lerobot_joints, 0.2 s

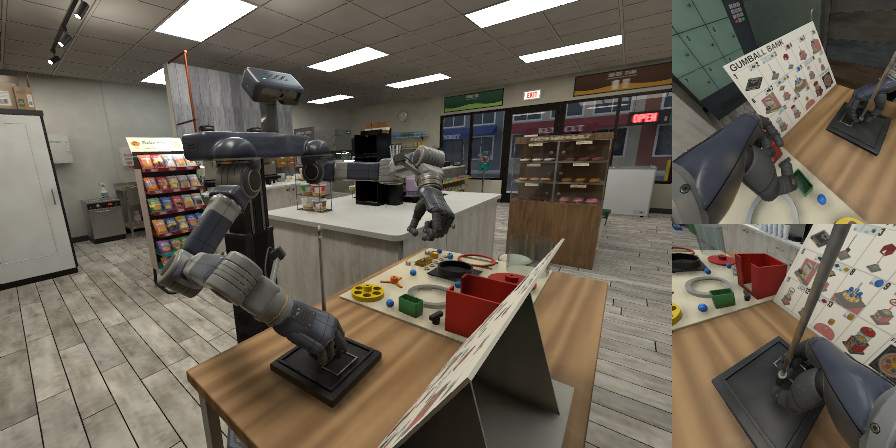R joints 78 51 -59 73 81 -82 -27, 470 -402 942, -12 40 -91, 96 27 -1, 22, tips 15 28 124, 23 66 125, 6 63 124, -10 41 65, -22 40 59. L joints 3 89 -79 52 100 -60 13, 583 -134 1104, -29 -30 -91, -76 65 3, 13, tips 17 -27 106, 18 -67 107, 6 -44 74, -10 -40 66, -21 -39 60. Torso joints 632. Base. Camera 770 -852 1314, -49 84 -22, 87 49 -4
{"right_j1.pos": 77.9, "right_j2.pos": 50.7, "right_j3.pos": -59.1, "right_j4.pos": 72.9, "right_j5.pos": 81.5, "right_j6.pos": -82.4, "right_j7.pos": -27.0, "right_grip.pos": 22, "right_thumb_x.pos": 15.4, "right_thumb_y.pos": 28.4, "right_thumb_z.pos": 123.9, "right_index_x.pos": 23.2, "right_index_y.pos": 66.4, "right_index_z.pos": 124.8, "right_middle_x.pos": 6.0, "right_middle_y.pos": 63.4, "right_middle_z.pos": 124.1, "right_ring_x.pos": -9.9, "right_ring_y.pos": 41.0, "right_ring_z.pos": 64.9, "right_little_x.pos": -21.7, "right_little_y.pos": 39.7, "right_little_z.pos": 59.0, "left_j1.pos": 3.2, "left_j2.pos": 89.2, "left_j3.pos": -78.7, "left_j4.pos": 51.5, "left_j5.pos": 99.6, "left_j6.pos": -59.7, "left_j7.pos": 12.5, "left_grip.pos": 14, "left_thumb_x.pos": 17.2, "left_thumb_y.pos": -26.9, "left_thumb_z.pos": 106.2, "left_index_x.pos": 17.5, "left_index_y.pos": -66.6, "left_index_z.pos": 107.4, "left_middle_x.pos": 6.4, "left_middle_y.pos": -43.8, "left_middle_z.pos": 73.8, "left_ring_x.pos": -9.8, "left_ring_y.pos": -40.3, "left_ring_z.pos": 65.9, "left_little_x.pos": -21.4, "left_little_y.pos": -39.3, "left_little_z.pos": 59.7, "t1.pos": 631.7, "forward.pos": 0.0, "left.pos": 0.0, "turn_left.pos": 0.0}

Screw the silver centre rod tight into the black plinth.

{"right_j1.pos": 64.4, "right_j2.pos": 60.5, "right_j3.pos": -57.9, "right_j4.pos": 52.0, "right_j5.pos": 90.7, "right_j6.pos": -95.8, "right_j7.pos": -53.4, "right_grip.pos": 25, "right_thumb_x.pos": 14.6, "right_thumb_y.pos": 27.5, "right_thumb_z.pos": 123.9, "right_index_x.pos": 23.2, "right_index_y.pos": 65.4, "right_index_z.pos": 125.8, "right_middle_x.pos": 6.0, "right_middle_y.pos": 66.8, "right_middle_z.pos": 125.3, "right_ring_x.pos": -9.9, "right_ring_y.pos": 40.0, "right_ring_z.pos": 65.9, "right_little_x.pos": -20.7, "right_little_y.pos": 38.7, "right_little_z.pos": 60.0, "left_j1.pos": 3.3, "left_j2.pos": 89.2, "left_j3.pos": -78.6, "left_j4.pos": 51.5, "left_j5.pos": 99.7, "left_j6.pos": -59.8, "left_j7.pos": 12.4, "left_grip.pos": 14, "left_thumb_x.pos": 17.8, "left_thumb_y.pos": -26.1, "left_thumb_z.pos": 106.9, "left_index_x.pos": 17.5, "left_index_y.pos": -66.5, "left_index_z.pos": 107.3, "left_middle_x.pos": 6.4, "left_middle_y.pos": -43.9, "left_middle_z.pos": 73.5, "left_ring_x.pos": -9.8, "left_ring_y.pos": -40.7, "left_ring_z.pos": 65.4, "left_little_x.pos": -21.2, "left_little_y.pos": -39.3, "left_little_z.pos": 59.7, "t1.pos": 631.6, "forward.pos": 0.1, "left.pos": -0.1, "turn_left.pos": 0.0}
